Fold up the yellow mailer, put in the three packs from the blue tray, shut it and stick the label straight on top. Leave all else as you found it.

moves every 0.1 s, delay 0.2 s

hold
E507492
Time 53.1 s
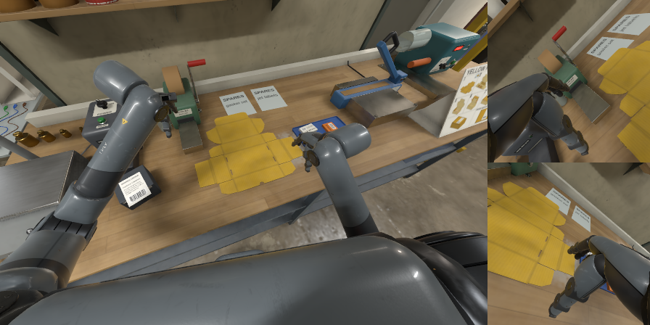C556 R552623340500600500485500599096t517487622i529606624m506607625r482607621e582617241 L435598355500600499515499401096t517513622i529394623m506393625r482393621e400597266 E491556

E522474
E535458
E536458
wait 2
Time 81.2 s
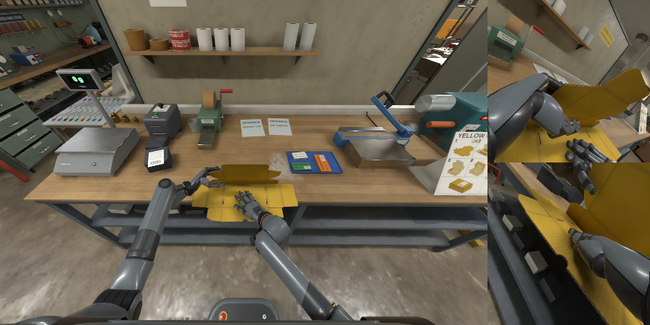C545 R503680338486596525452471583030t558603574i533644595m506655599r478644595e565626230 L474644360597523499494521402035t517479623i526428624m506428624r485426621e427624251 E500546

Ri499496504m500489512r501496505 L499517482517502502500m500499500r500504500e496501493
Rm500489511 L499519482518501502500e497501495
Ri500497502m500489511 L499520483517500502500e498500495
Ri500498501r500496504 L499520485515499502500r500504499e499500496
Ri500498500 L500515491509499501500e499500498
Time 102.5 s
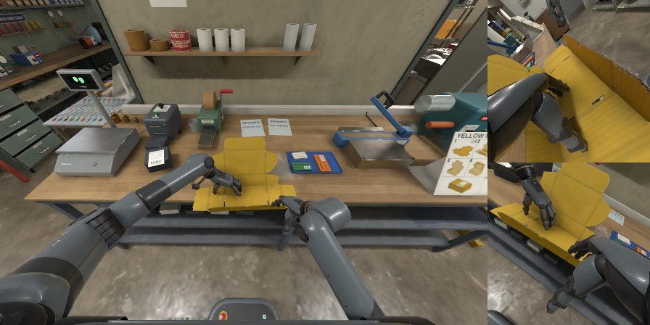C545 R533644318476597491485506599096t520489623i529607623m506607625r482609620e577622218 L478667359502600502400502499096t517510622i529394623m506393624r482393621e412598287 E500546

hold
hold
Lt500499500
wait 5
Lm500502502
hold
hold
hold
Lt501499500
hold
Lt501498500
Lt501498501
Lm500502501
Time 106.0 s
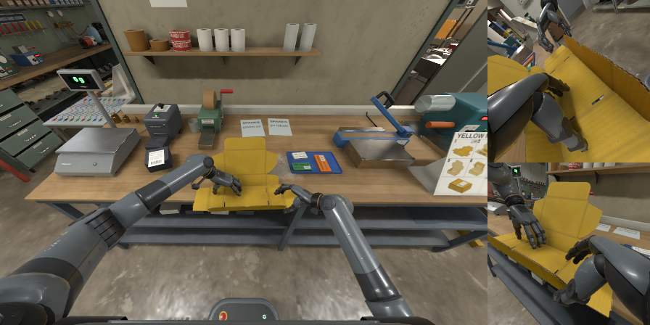C545 R539657344440580502472477593067t517506624i527588625m506591625r484590621e582622233 L477666359503600502400503499096t517509622i529394623m506393625r482393621e412598287 E500546

R486496528500505499500t500499500 Lt501499500m500501501
R480497523500505499500
R474499515500506500500
R471500507500507500500 Lt501498500
R471501500500508500500t501503500e481506491 Lt501499500
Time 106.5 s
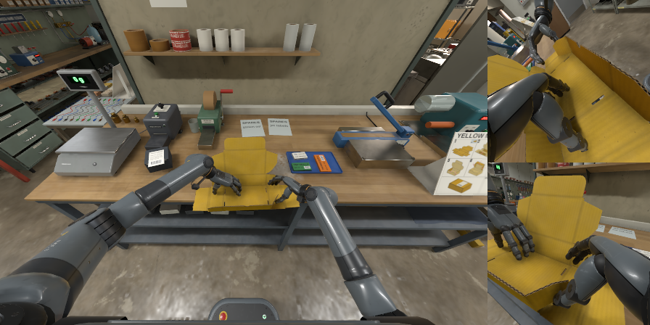C545 R532658358440580507481477595072t516502624i527589625m506590625r484590621e575624243 L477667360502600502400502499096t517509622i529394623m506393625r482393621e412598287 E500546

R472503496500507500500e486504488 Le503499503
R480504496500505500500e490502491
R491502499t501501500
Rt501500500
hold
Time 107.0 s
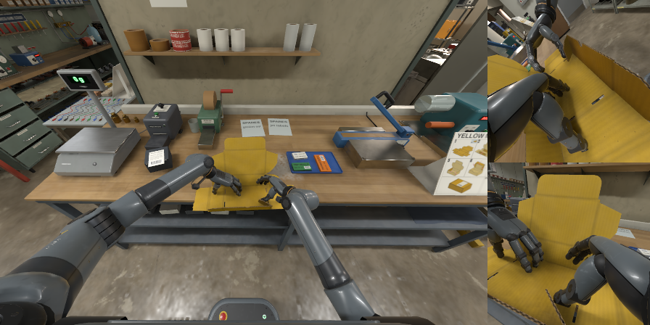C545 R518657358441580515492477597069t517505624i527589625m506590625r484590621e566626240 L478667360502600502400502499096t518510622i529394623m506393624r482393621e412597287 E500546

Rt501499500
Lt500499501
R514501505500499500500
R536498508500496500500t500498500
R550497512499494500500 Lt500499500
R553498516498494500500
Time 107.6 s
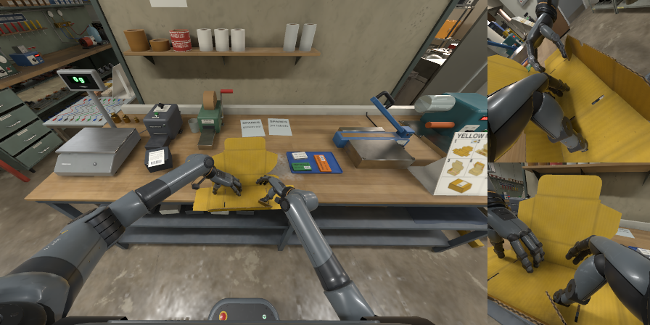C545 R520657358441580515492476597068t518505624i527589625m506590625r484590621e568626240 L478667360502600502400502499096t518509622i529394623m506393625r482393621e412597287 E500546

R540499515498496500500
R518500508499498500500t499500500 Lt500498500
hold
hold
Lt500498501
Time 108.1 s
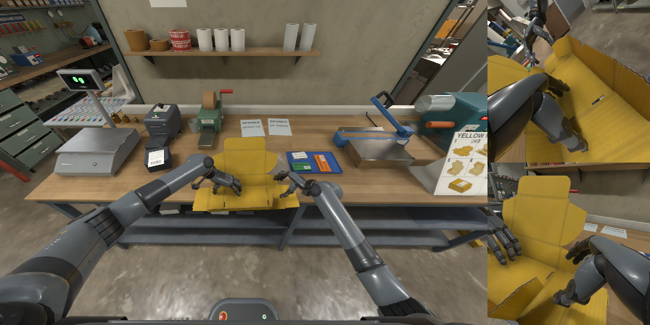C545 R540656362441580509484478596070t517503624i527589625m506590625r484590621e584620247 L477667359502600502400502499096t517510622i529394623m506393624r482393621e411597287 E500546

R501502503
R512504511498498500500
R530508523496494499500
R528513532492492499500 Lt500499500
R509517536489493498500
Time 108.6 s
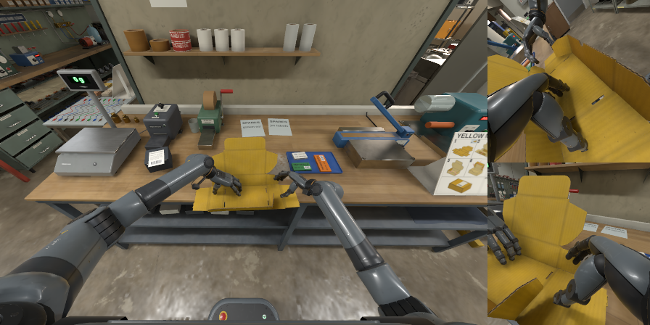C545 R542656364441580507483479596070t517503624i527589625m506590625r484590621e585619249 L478667360502600502400502499096t517509622i529394623m506393625r482393621e412597288 E500546

R489515521492497498500
R478508496499502499500
R480503477504504500500
R488498470506503501500
R490496471505502501500
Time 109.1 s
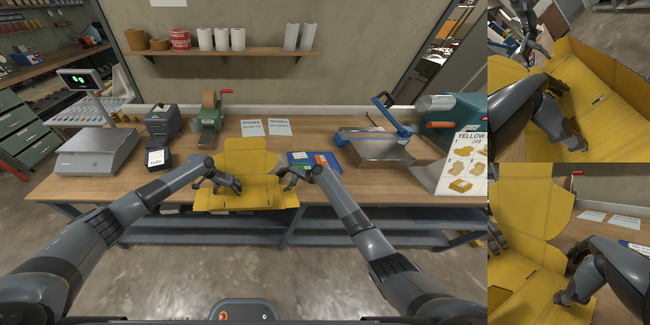C545 R544662372442581493475490596070t516503624i527589625m506590625r484590621e585614264 L478667359502600502400502500096t518509622i529394623m506393624r482393621e412597287 E500546

R484496476502502501500
R476498483500503501500e488511477
R471501491499506500500i500498500
R470502498499508500500
R472502502500506500500
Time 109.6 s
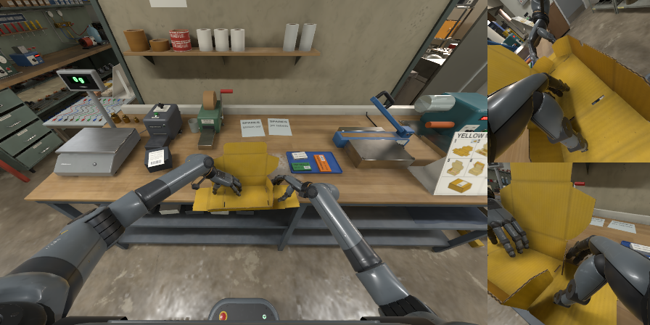C545 R535660359441581502481483597071t516503624i528591625m506590625r484590621e584620247 L477666359502600502400502499096t517510622i529394623m506393624r482393621e411597287 E500546

R474503504500504500500t501500500
R475504505500504500500
R481504504
R491503503i500501500
R498502502499501500500t501500500
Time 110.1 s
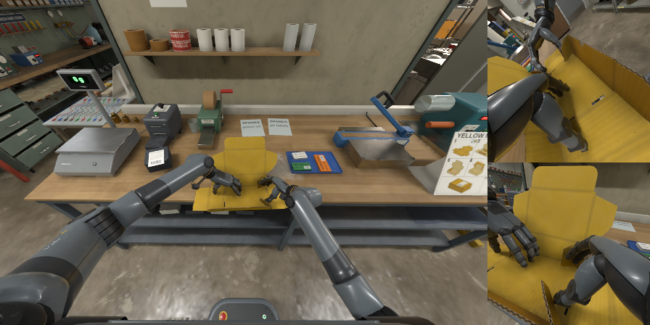C545 R521660358442581509492483598069t516504624i527588625m506590625r484590621e571625243 L477666360502600502400502499096t517510622i529394623m506393624r482393621e411597287 E500546

R500502502
Ri500501500
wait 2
Ri500501500
Ri500502500
hold
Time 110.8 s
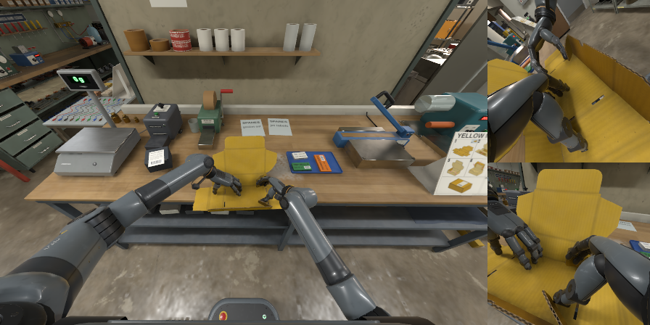C545 R518660358442581509493484598069t517504624i527589625m506590625r484590621e569625243 L478666360502600502400502499096t517509622i529394623m506393624r482393621e412597287 E500546

Rt500499500 Lm500500502
Lt501498500
hold
hold
Ri500500499 Lt501498501
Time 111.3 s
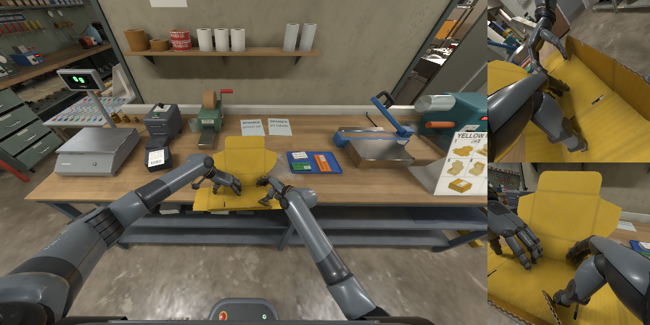C545 R519660358442581509493484598070t517504624i528590625m506590625r484590621e569625243 L477666360502600502400502499096t517509622i529394623m506393625r482393621e412597287 E500546

hold
Rt500499500 Lm500501501
R502502503t500498500i500502500m500501500r500501500
R517500502500499500500t500491500i501508500m500507500r499507500
R538496500500497500500t500485499i501515500m500512500r499512500 Lt500499500
R549490501500497501500t501480496i502518498m500515500r499515500
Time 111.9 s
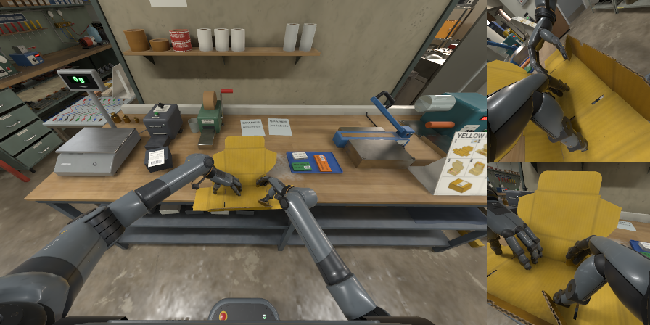C545 R518660358442581509493484598070t517504624i528590624m506590625r484590621e569625243 L477666360502600502400502499096t517509622i529394623m506393625r482393621e412597287 E500546

R549486503500497500500t500487496i501510498
R542487499502499497500t500496499i500502500 Lm500501502
R535492491506500494500t500502501
R524501482509502491500
R515508477511503489500t500502501e494502460
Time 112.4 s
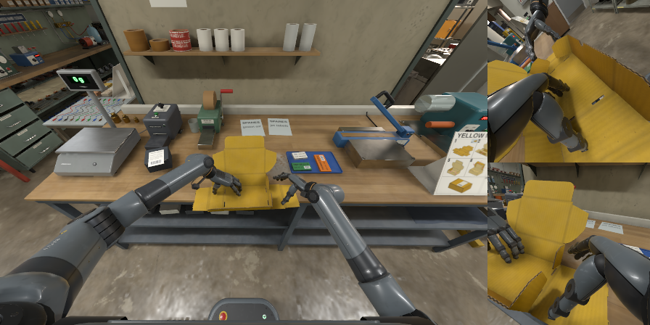C545 R541654357443582509489482598096t517484620i529607623m506606625r482606621e585620241 L477666359502600502400502499096t517510622i529394623m506393624r482393621e411597287 E500546

R509512475512503488500
R509512475512503488500
R508513474512504489500
R509513474513504489500
R509514474513503488500
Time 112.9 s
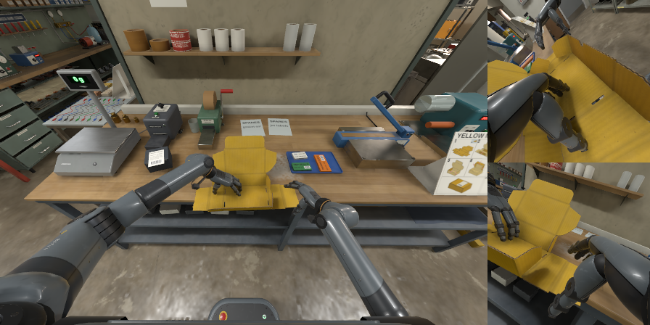C545 R551657345461588529488464593096t517487622i529607623m506607625r482607621e584619221 L478666360502600502400502499096t517509622i529394623m506393624r482393621e412597287 E500546

R508515475512503488500
R508520477513503491500 Lt501498501
R508525480515502493500
R507531485516500497500
R506535490516499501500 Lt500499500
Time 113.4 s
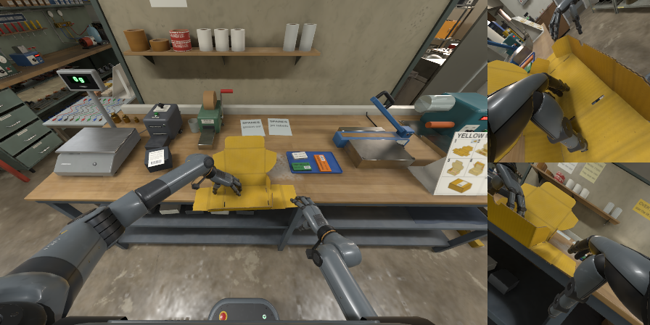C545 R556664330482583553484445582096t517487622i529607623m506607625r482607621e575616201 L478666360502600502400502499096t517509622i529394623m506393625r482393621e412597287 E500546

R506525495511499502500
R504510500504499501500
hold
hold
hold
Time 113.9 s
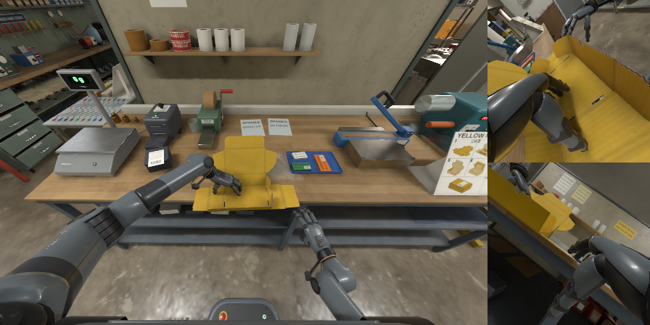C545 R559675325483569570483428567096t517487622i529607623m506607625r482607621e582613202 L477666359502600502400502499096t517509622i529394623m506393625r482393621e411597287 E500546

hold
R500502502
hold
hold
hold
hold
Lt501498500
hold
Lt501499500
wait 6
Lm500502501
hold
hold
hold
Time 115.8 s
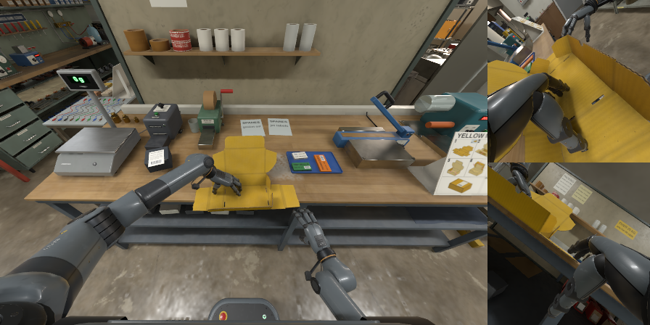C545 R559676325482569570483428567096t517487622i529607623m506607625r482607621e583613202 L477666360502600502400502499096t518509622i529394623m506393624r482393621e412597287 E500546

Lm500502502
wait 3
Lm500502503
hold
R500506503501501500500
R499522503503504501500 Lt500498500
R498532506505505501500
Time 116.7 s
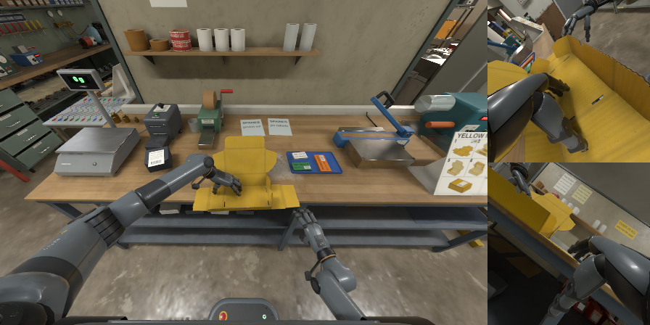C545 R559676325483569570483428567096t517487622i529607623m506607625r482607621e583613202 L478666360502600502400502499096t518510622i529394623m506393625r482393621e412597287 E500546

R498528514504504501500
R499518520502503501500
R500508524
R501503523
R501501515 Lm500502501
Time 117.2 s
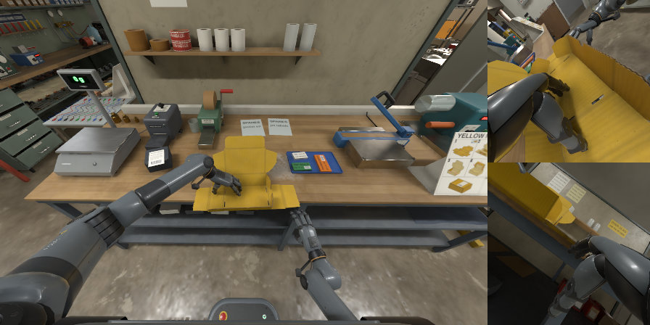C545 R558687331486564576489423563096t517487622i529607623m506607625r482607621e577619211 L477666359503600502400503499096t517509621i529394623m506392625r482393621e412597287 E500546

Lt500499501
Lm500503501
hold
hold
hold
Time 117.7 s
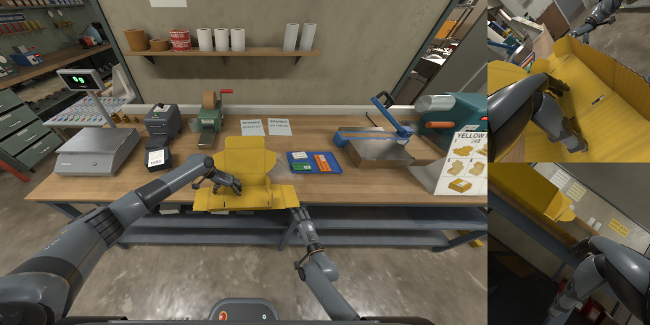C545 R558687336486564576489423563096t517487622i529607623m506607625r482607621e576621216 L478666360502600502400502499096t517510622i529394623m506393624r482393621e412597287 E500546

R500502501
Lt500498500m500501502
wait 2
Lt500498501
R500496503499498500500t500504502i499490502m500496500r500495500
R501484504498495501500t500510502m500490500r501489500
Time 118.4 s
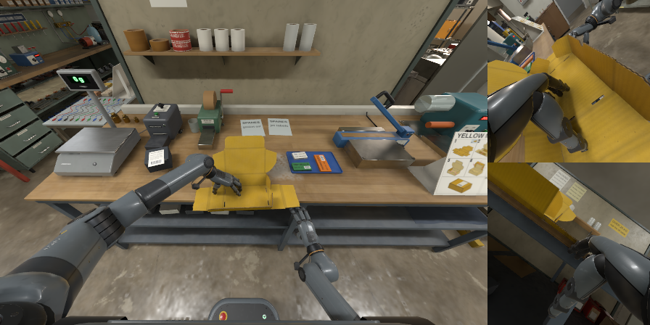C545 R558687335486564575489423563096t517487622i529607623m506607625r482607621e577621215 L478666360502600502400502499096t517509622i529394623m506393624r482393621e412597287 E500546

R502475505497491503500t500512502i499491502m500489500r501488500
R502471506496489505500t500506501i499495500m500496500r500495500 Lt500499500
R501473507495488506500m500497500r500497500
R499477508494487507500
R499479509494487508500
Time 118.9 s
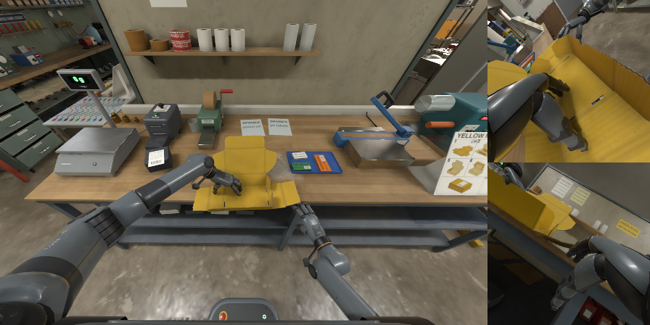C545 R558676336473567570484426565082t517497624i528595625m506596625r483596621e587616214 L478666360502600502400502499096t517509622i529394623m506393624r482393621e412597288 E500546

R498481509493487508500t499501499
R497481509492487508500t500499500i500499500
R495482509491488509500t500507501i500497500m500497499
R493483508490489509500t500513502i500493501m500495500
R492484508489490509500t500518502i499492501m500495500
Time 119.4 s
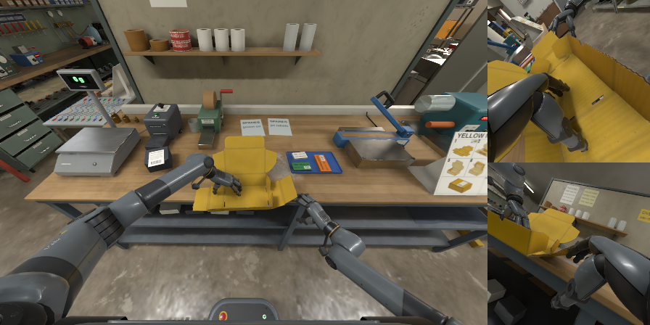C545 R556664339449569552478431569080t517497624i528592625m506594625r483594621e607603226 L477666360502600502400502499096t517509622i529394623m506393624r482393621e411597287 E500546

R491484507489491508500t500497499i500505500m500502500
R487483506488493506500i501510499
R482482504487496505500i501512498
R477482502488500503500i501508498
R474485501490502500500
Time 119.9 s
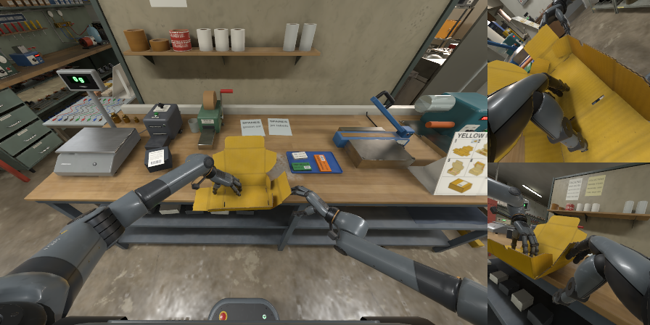C545 R550654340433568528475444579074t517502624i528592625m506593624r483594621e617590241 L477666359502600502400502499096t517509622i529394623m506393624r482393621e411597287 E500546

R471489500492505495500i500504499
R469493500495507492500i500502500
R472496499497508489500i500501500
R477498500498509487500i500499500
R480500500500510486500i500498501
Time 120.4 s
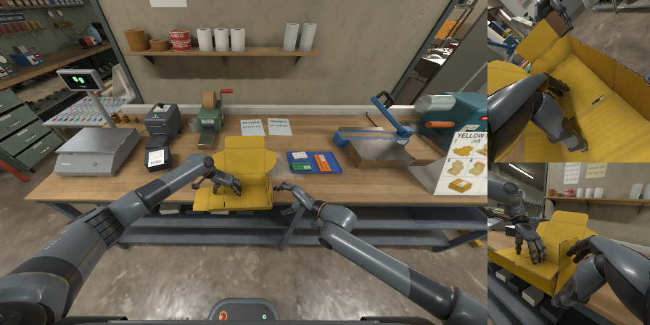C545 R535648339439576522480458588080t517499624i528598624m506594624r483594621e614596235 L477666360502600502400502499096t517509622i529394623m506393624r482393621e411597287 E500546

R482502501501510485500i500498501
R483503501500509485500i500497501 Lm500501502
R484505501500508485500
R485507501500508485500i500497500
R486509501500508485500 Lt501499500
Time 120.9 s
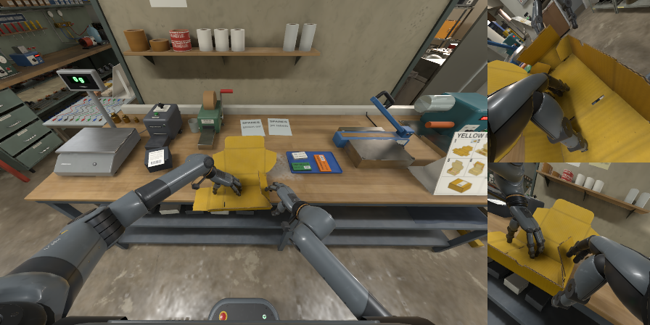C545 R526647338466589531486463592079t517499624i528596625m506594624r483594621e588617222 L477666360502600502400502499096t517509622i529394623m506393624r482393621e412597288 E500546

R487510501500507485500
R488510501499507485500i500497500
R490510502497506484500
R492510502496506484500i500497501e485505514
R493510502496505484500e496504521
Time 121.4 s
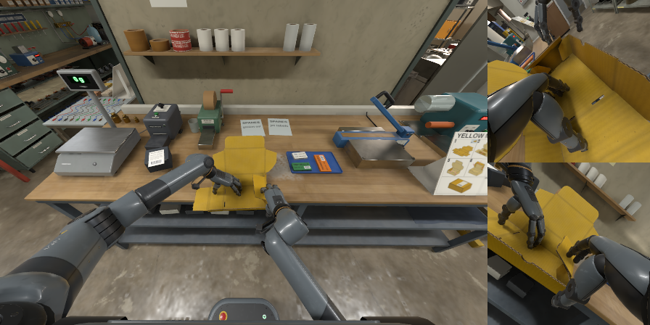C545 R521650338496594534491465593079t517499624i528595624m506594624r483594621e568624220 L478666360502600502400502499096t517509622i529394623m506393625r482393621e412597288 E500546

R495510503496504486500i500497501e501503521
R497510504496502492500i500496501e501501514
hold
hold
Ri500495500
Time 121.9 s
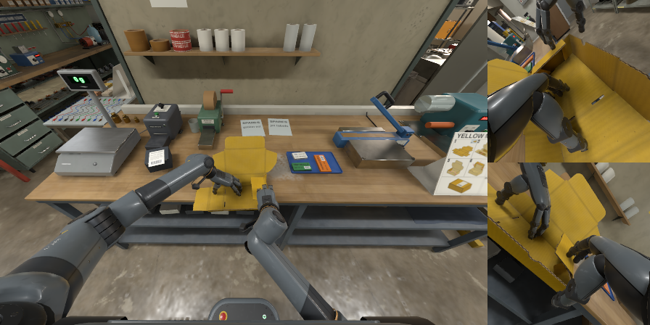C545 R519651338518594531492470595079t517499624i528595625m506594624r483594621e564626227 L478667360502600502400502499096t517509622i529394623m506392625r482393621e412597288 E500546

R501508503
hold
Ri499494501
hold
Ri499493501
hold
Lm500502502
hold
Ri499492501
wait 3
R505502503498497506500t500504500i499491501m500495500r501494500
R509495503498494512500t500510500i499487500m500489500r501489500 Lm500503501
R511483504496494513500t500511500i499489500
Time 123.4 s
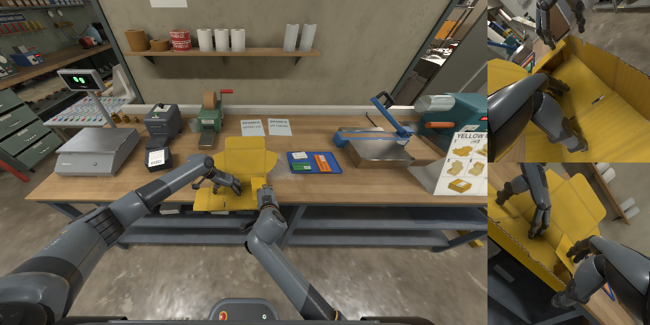C545 R519651338516594531492470595079t517499624i528595624m506594624r483594621e564626228 L478667360502600502400502499096t517509622i529394623m506393625r482393621e412597288 E500546

R511472506494495510500t500509500i500495500m500498500r500495500
R510461508490496505500t501524497i499487499m500494499r500498500
R506457510486496500500t502537492i498479497m500488498e504501545
R490468520484497498500t502531493i499481497r500499500e490500562
R473483531484499498500t499484502i501509501m500503501e476496571
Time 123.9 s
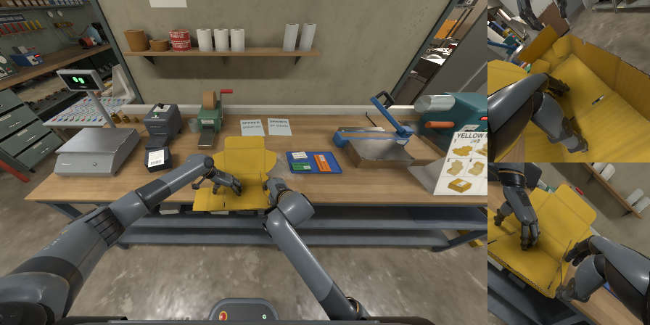C545 R524636339497598520488480597044t517520623i526578624m506583624r484584621e571625231 L477667360502600502400502499096t518510622i529394623m506393624r482393621e412597287 E500546

R462492537484500498500e479486576 Lm500502502
R462495535485500497500e490477572
R478497523491500498500e496482544
R494500510e500493514
R500502502 Lm500502503
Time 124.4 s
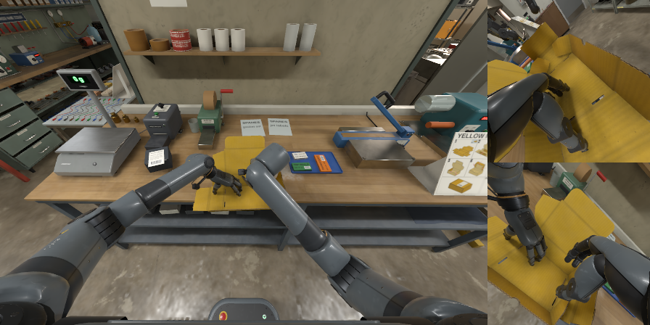C545 R509628352502600492486508599052t517513624i527582625m506582625r484583621e564620267 L478667359502600502400502500096t518510622i529394623m506393624r482393621e412597287 E500546

hold
hold
hold
Lt500499500
hold
